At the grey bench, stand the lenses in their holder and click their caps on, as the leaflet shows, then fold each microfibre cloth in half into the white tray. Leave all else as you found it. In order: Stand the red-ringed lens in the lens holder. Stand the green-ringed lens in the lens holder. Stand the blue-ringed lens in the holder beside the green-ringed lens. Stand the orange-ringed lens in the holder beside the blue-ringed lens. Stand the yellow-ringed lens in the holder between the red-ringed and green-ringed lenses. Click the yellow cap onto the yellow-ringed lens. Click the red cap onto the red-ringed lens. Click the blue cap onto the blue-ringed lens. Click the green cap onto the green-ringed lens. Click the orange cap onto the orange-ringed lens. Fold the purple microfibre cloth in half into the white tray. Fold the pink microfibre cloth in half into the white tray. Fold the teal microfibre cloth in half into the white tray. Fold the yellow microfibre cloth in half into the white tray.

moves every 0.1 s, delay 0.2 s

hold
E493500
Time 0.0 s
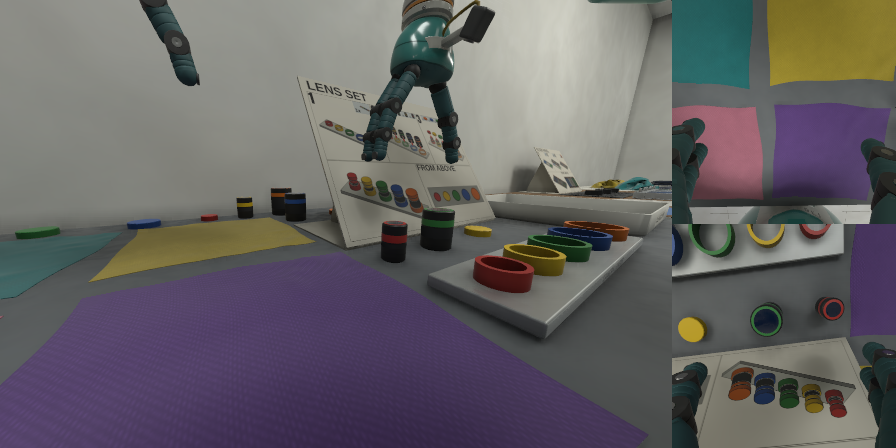C512 R529491332500600499411500454126t500425646i512574647m488574647e601447316 L451477299500600499589500546126t500575645i512426647m488426647e395431251 E472512

E480500
E470500
E474500
hold
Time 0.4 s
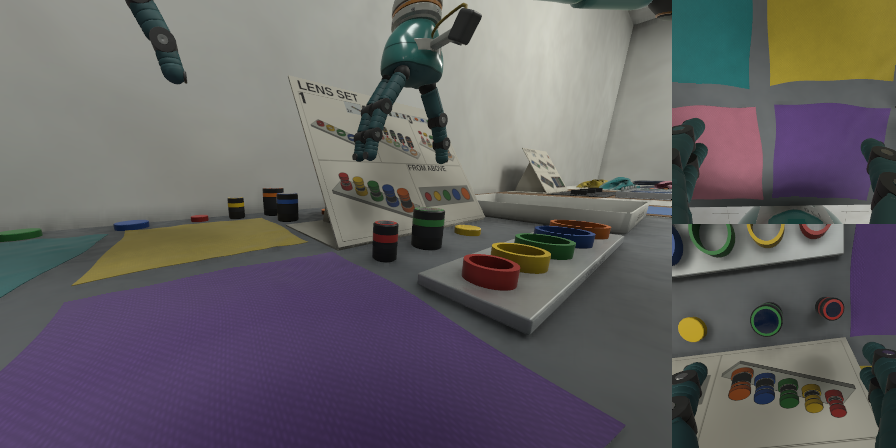C512 R526491333500600499413500452126t500425646i512574647m488574647e598447319 L449477298500600499588500548126t500575645i512426647m488426647e394431248 E470512

hold
hold
hold
hold
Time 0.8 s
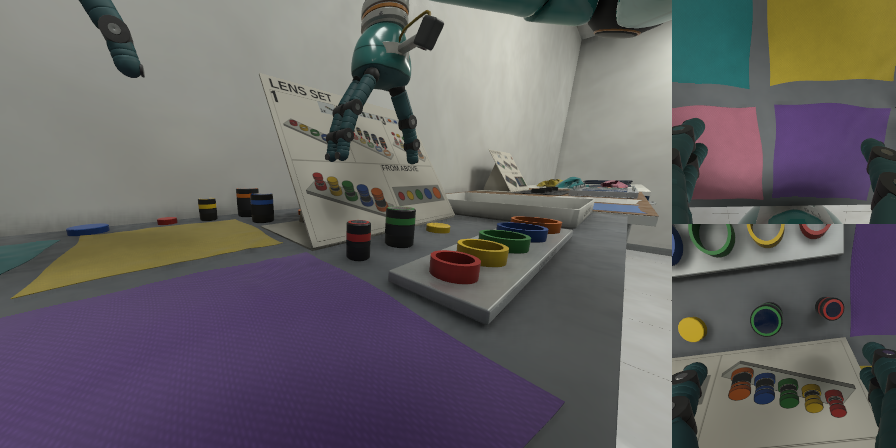C512 R515490335500600500418500443126t500425646i512574647m488574647e588446329 L442476293500600499582500557126t500575645i512426647m488426647e392430238 E466512

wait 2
R500496500 L500496500e499502502
R500490500e499497502 L500490500e499502504
R500483500e499495503 L501483500e499498505
R500477500501500500500e498489502 L501476499501500501500e501492504
R500473500e497487502 L500472499e502488502
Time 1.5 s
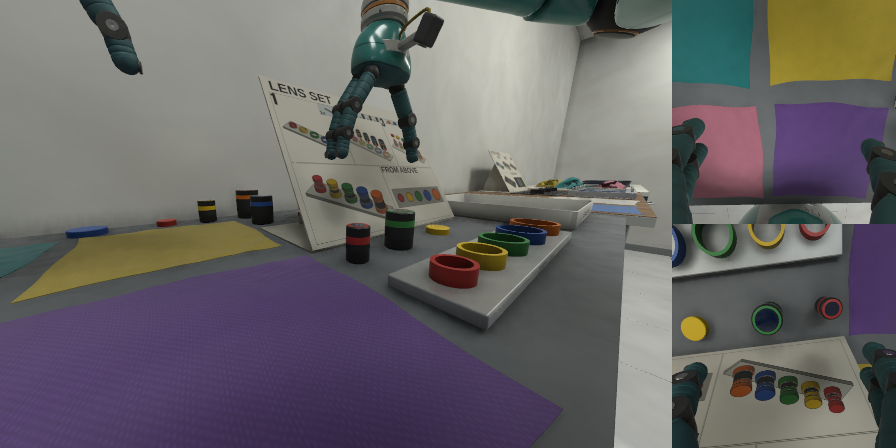C512 R517489336500600500418500443126t500425646i512574647m488574647e590447329 L443475293500600500583500556126t500575645i512426647m488426647e393432239 E466512

R500476499e498487501 L500476499e503486502
R500479499500500501500e499485500 L500479500e503485500
R500480500e500484499 L500480500e503484499
R500480500e499484499 L500480500e503483498
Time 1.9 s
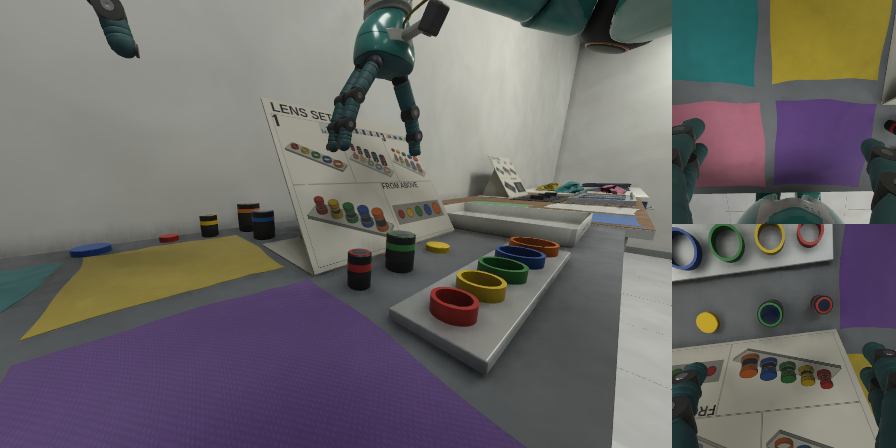C511 R517486333500600501418500443126t500425646i512574647m488574647e589449328 L443472291499600501582500557126t500575645i512426647m488426647e394435238 E466512

R500480500e498484499 L500481500e503483497
R500480500e498485499 L500481500e504483497
R500484500e498488499 L500484500e503485498
R500486500e498489499 L500485500e504487497
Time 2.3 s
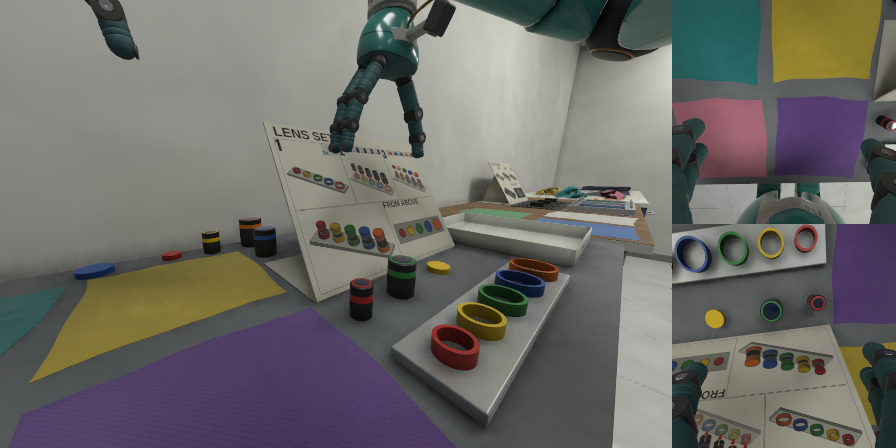C512 R515487332499600501417500444126t500425646i512574647m488574647e586452326 L441473290499600501583500556126t500575645i512426647m488426647e393438238 E466512

R500486500e498489498 L500486500e504487497
R499490500500500499500e497492499 L500491501e504491497
R499496501499500499500e497495498 L499496501499500499500e504493496
R499502501e498501499 L499502502e502499499
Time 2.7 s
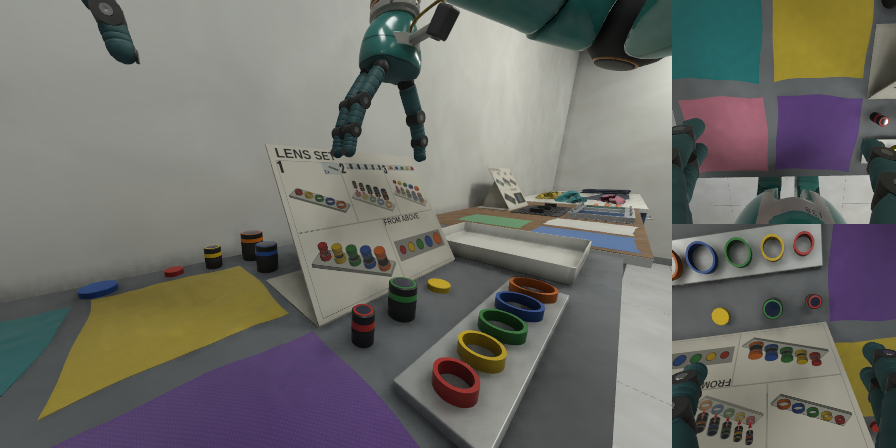C512 R519491332499600501418500443126t500425646i512574647m488574647e590458325 L445477289499600500583500556126t500575645i512426647m488426647e399442235 E466512

hold
hold
hold
hold
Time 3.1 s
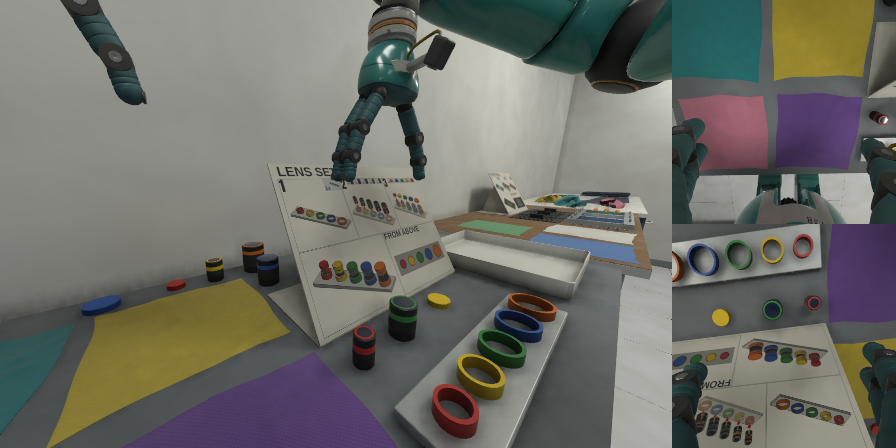C512 R518497333500600499418500443126t500425646i512574647m488574647e588463325 L445483290500600499583500556126t500575645i512426647m488426647e400447235 E466512

B500500498
B500500493
B501500485
B501499476
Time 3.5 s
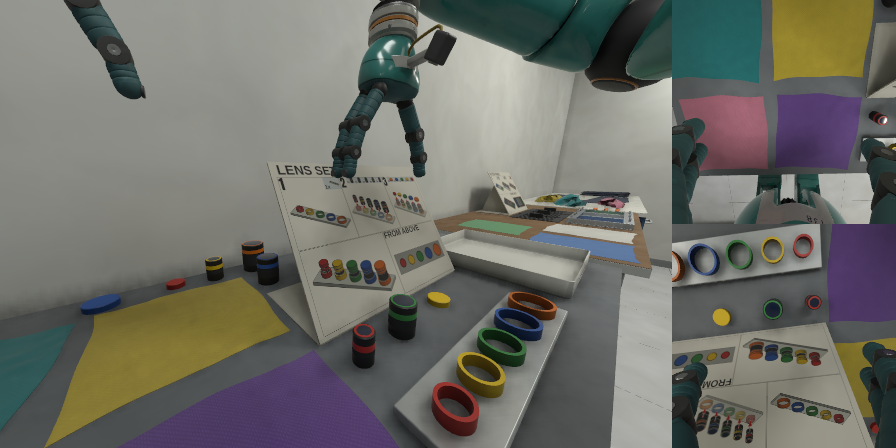C512 R519496333500600500417500444126t500425646i512574647m488574647e589463325 L445482290500600499583500556126t500575645i512426647m488426647e400446235 E466512

B501499467
B501499459
B502499451
B502498445
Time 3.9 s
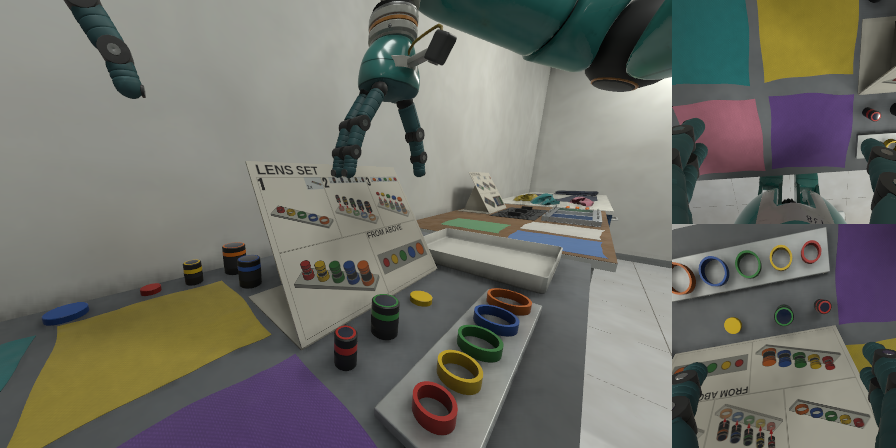C513 R520499334500600500417500444126t500425646i512574647m488574647e590466326 L446485292500600499583500556126t500575645i512426647m488426647e401449237 E466512

B502498439
B502498433
B503498429
B503498425
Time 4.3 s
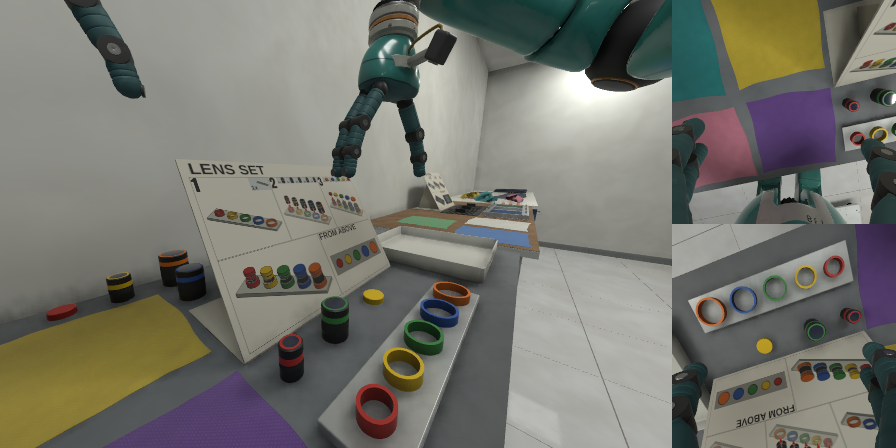C512 R521497333500600500417500445126t500425646i512574647m488574647e591464325 L447483292500600499583500555126t500575645i512426647m488426647e401447238 E466512

B503498422
B503498420
B503498419
B503497419
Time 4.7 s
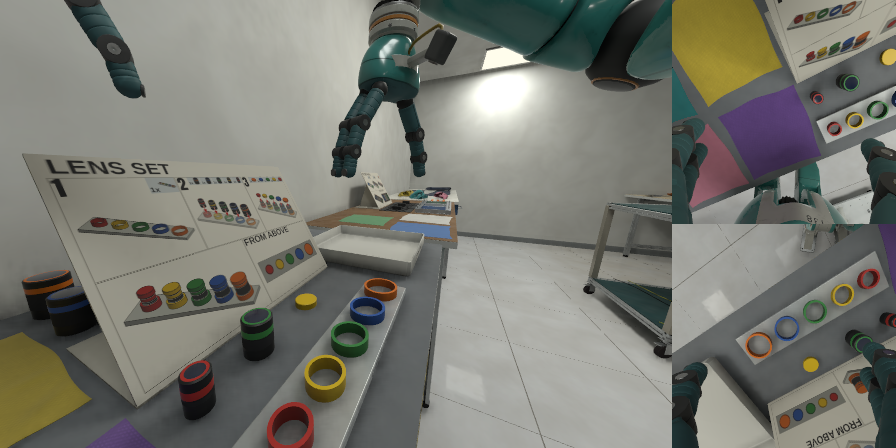C512 R524496331500600500415500448126t500425646i512574647m488574647e598463318 L448482293500600499585500552126t500575645i512426647m488426647e402446244 E466512

B503497420
B502498423
B502498426
B503498429
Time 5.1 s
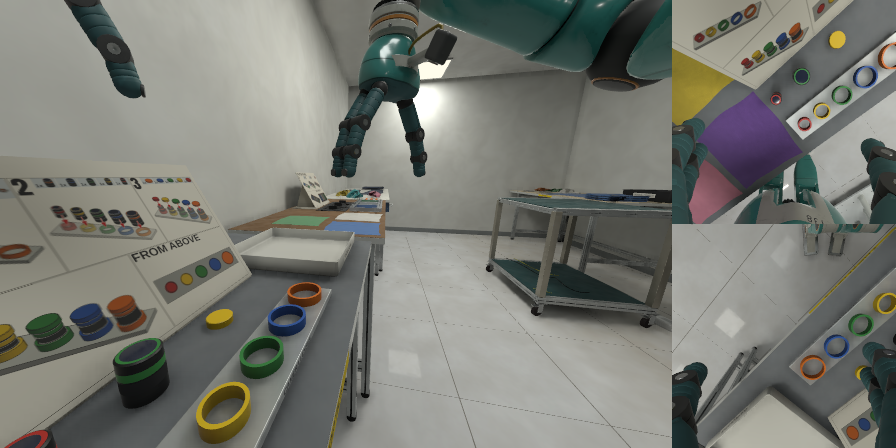C512 R521494332500600500416500446126t500425646i512574647m488574647e591461323 L446480292500600499584500554126t500575645i512426647m488426647e400444239 E466512

B503498433
B502498439
B502499445
B502499452
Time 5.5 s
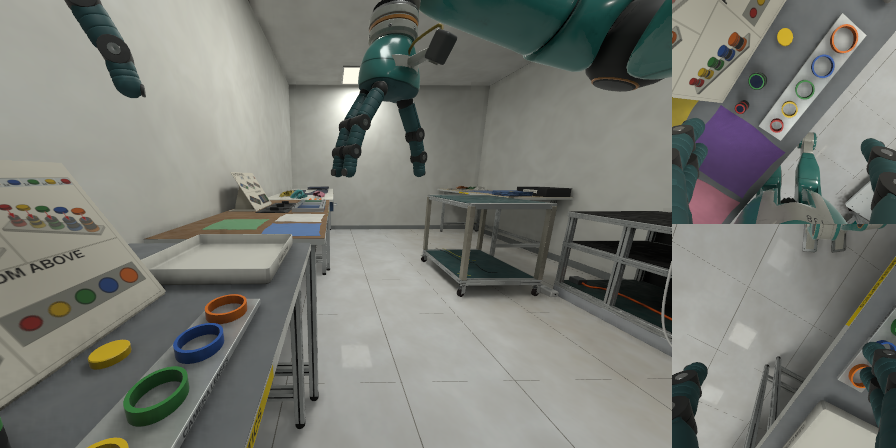C512 R522492335500600500415500448126t500425646i512574647m488574647e594459322 L446478296500600499585500552126t500575645i512426647m488426647e399443246 E466512

B501499460
B501499468
B501499476
B501499484
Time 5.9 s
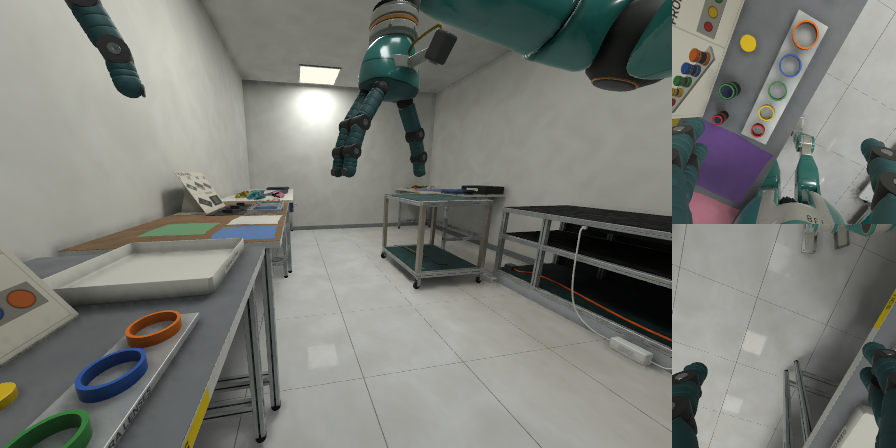C512 R519495331500600500416500445126t500425646i512574647m488574647e590462321 L444481290500600499584500554126t500575645i512426647m488426647e398445237 E466512

R500500500 B500500493
hold
hold
hold
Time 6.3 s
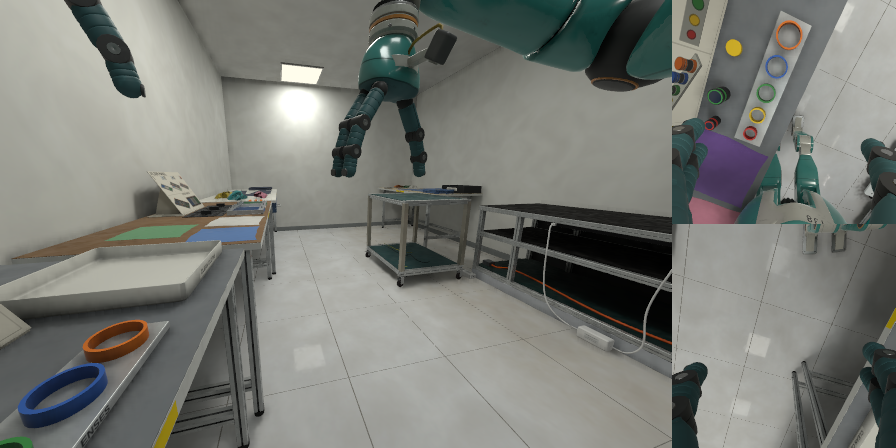C512 R517496330500600500418500443126t500425646i512574647m488574647e587463323 L443482287500600499582500557126t500575645i512426647m488426647e398447232 E466512

hold
E501500
E513505
E539514
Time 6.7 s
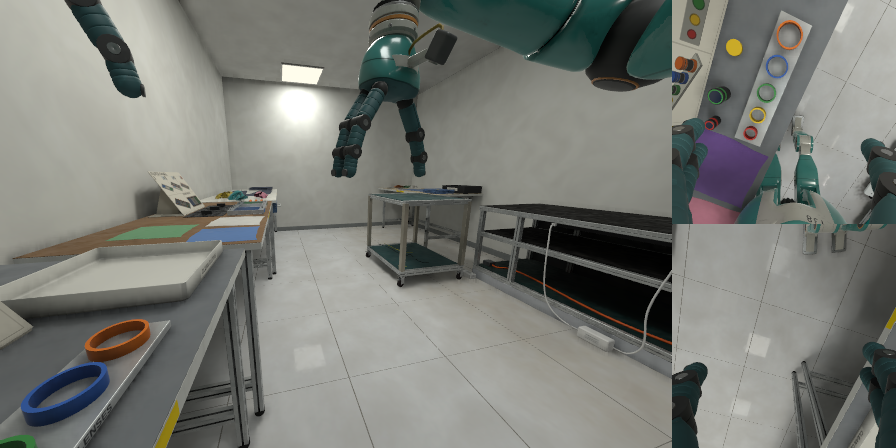C512 R517496330500600500418500443126t500425646i512574647m488574647e587463323 L443482287500600500582500557126t500575645i512426647m488426647e398447232 E466512

E573527
E604538
E626546
E634549
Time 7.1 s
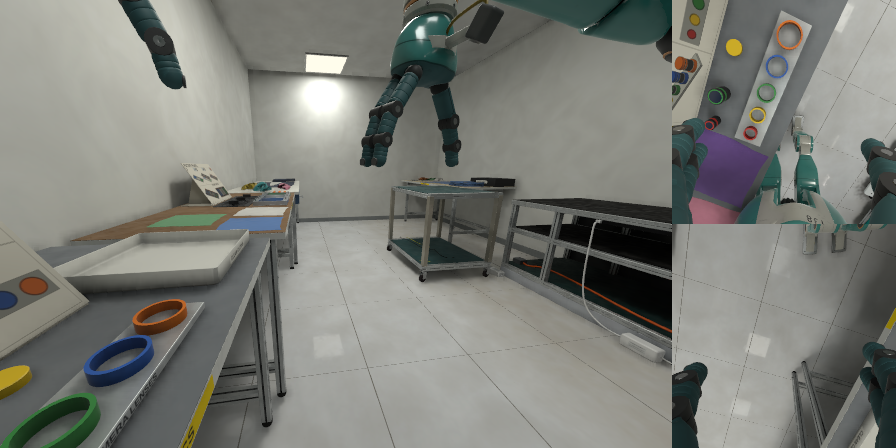C513 R526495328500600500413500451126t500425646i512574647m488574647e595462314 L449481292500600499587500549126t500575645i512426647m488426647e399446241 E474515

E627547
E605539
E572527
hold
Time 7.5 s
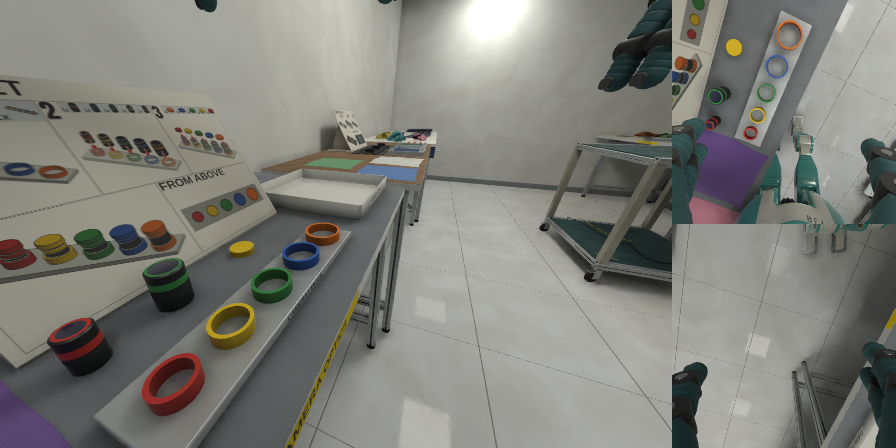C525 R576489302500600500400500503126t500425646i512574647m488574647e628456256 L491475312500600499600500497126t500575645i512426647m488426647e422439294 E506527

hold
hold
hold
hold
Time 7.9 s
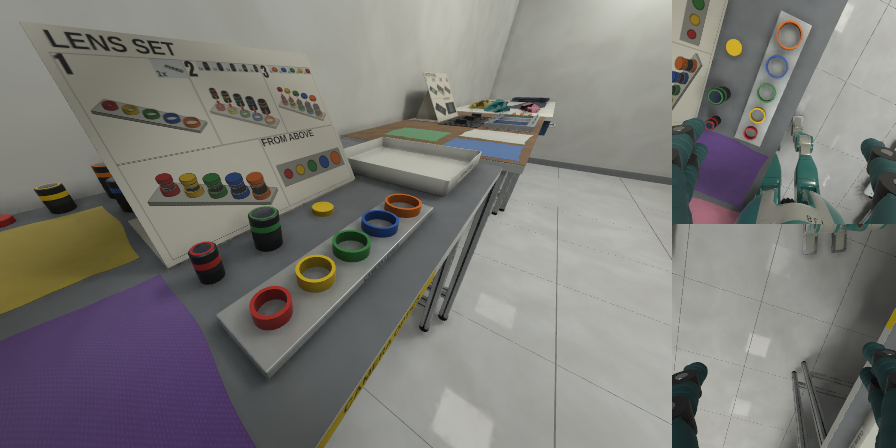C532 R598487272500600500406500533126t500425646i512574647m488574647e633454211 L520473307500600500594500467126t500575645i512426647m488426647e449437310 E520532

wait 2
L494504499500501500500t500492500i500508500m500508500e491498500
L486509498500502500500t500488500i500512500m500512500e482494499
L478514497500504500500t500489500i500511500m500511500e471490497
L473518496500505500500t500491500i500511500m500511500e468496498
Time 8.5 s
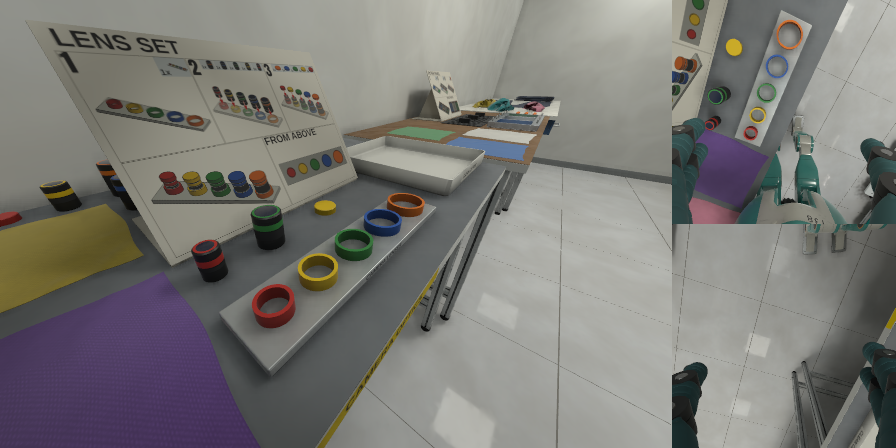C532 R599487271500600500406500534126t500425646i512574647m488574647e633454210 L520473306500600500594500465126t500573646i512428647m488428647e449437311 E520532

L467522495500505500500t500493500i500511500m500511500e465505499
L464525495500506500500t500494500i500511500m500511500
L463524496500506500500t500494500i500511500m500511500
L463525495499506500500t500494500i500511500m500511500
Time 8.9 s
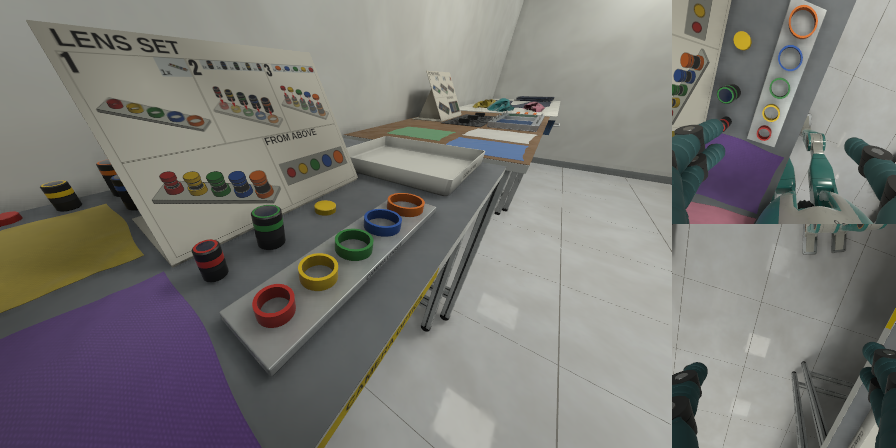C532 R599487271500600500406500534126t500425646i512574647m488574647e633454210 L508481305500600500591500459100t500560646i512443647m488443647e435436310 E520532

L464525495500506500500t500493500i500510500m500510500
L464525495500506501500t500492500i500504500m500504500
L463525495500506501500t500491500i500503500m500503500
L463524495500507500500t500495500i500500499m500500499
